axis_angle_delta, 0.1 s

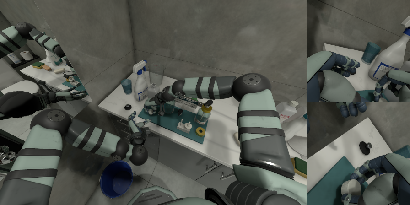R 548 -85 55, 1 -1 -100, 61 79 -1, 23, tips 13 21 104, 20 55 105, 5 57 105, -8 34 53. L 478 -28 116, 74 -62 -27, -64 -77 1, 80, tips 13 7 104, 18 -86 105, 3 -86 105, -11 -86 102. Base. Head -12 48. Camera 133 -17 606, 65 -14 -75, -21 -98 0

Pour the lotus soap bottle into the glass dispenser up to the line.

right position: -0.5 -2.3 4.1; rotation: 0.06 0.90 -0.44 0.1; gripper: 0.8; thumb: 0.1 1.2 -0.3; index: -0.1 -0.6 -0.1; middle: 0.0 -0.8 -0.2; ring: 0.0 0.0 -0.2
left position: 0.0 0.0 0.0; gripper: 8.0; thumb: 0.0 0.0 0.0; index: 0.0 0.0 0.0; middle: 0.0 0.0 0.0; ring: 0.0 0.0 0.0
